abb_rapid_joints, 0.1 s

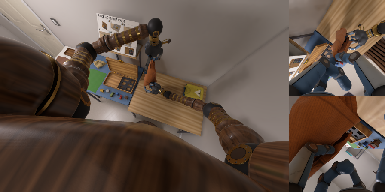R joints 29 41 -122 62 37 19 -81, 599 148 240, 34 86 -38, -93 37 0, 44, tips 0 -21 176, 140 0 161, 0 42 179, 26 0 113. L joints 43 63 -84 114 58 -102 147, 651 130 611, 17 0 -98, -14 -99 -3, 1, tips 0 7 177, -26 0 114, 2 -13 179, -140 0 160. Torso joints 793. Base. Head 18 69. Camera 92 19 1231, 34 11 -93, 31 -95 0
T_ROB_R: MoveAbsJ [29.0,41.3,-121.6,62.2,37.0,19.4,-81.0], vmax, fine, tool0;
T_ROB_R: g_MoveTo 44.1;
T_ROB_R: Set_thumb [0.0,-21.5,176.4];
T_ROB_R: Set_index [140.2,0.0,160.8];
T_ROB_R: Set_middle [-0.5,42.2,178.8];
T_ROB_R: Set_ring [25.8,0.0,113.3];
T_ROB_L: MoveAbsJ [42.7,63.4,-83.9,114.5,57.8,-101.7,146.7], vmax, fine, tool0;
T_ROB_L: g_MoveTo 0.7;
T_ROB_L: Set_thumb [0.0,7.4,177.1];
T_ROB_L: Set_index [-26.2,0.0,113.9];
T_ROB_L: Set_middle [1.5,-12.9,179.5];
T_ROB_L: Set_ring [-140.1,0.0,160.4];
Set_torso [793.1];
Set_base [0.0,0.0,0.0];
Set_head [18.3,68.6];

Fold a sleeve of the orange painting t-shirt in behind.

T_ROB_R: g_MoveTo 44.3;
T_ROB_R: Set_thumb [0.0,-22.0,177.1];
T_ROB_R: Set_index [139.9,0.0,160.9];
T_ROB_R: Set_middle [-0.5,42.1,178.9];
T_ROB_R: Set_ring [25.8,0.0,114.1];
T_ROB_L: g_MoveTo 0.0;
T_ROB_L: Set_thumb [0.0,2.7,174.5];
T_ROB_L: Set_index [-26.2,0.0,113.6];
T_ROB_L: Set_middle [0.0,-5.1,175.5];
T_ROB_L: Set_ring [-140.3,0.0,160.3];
Set_base [0.1,0.0,0.0];
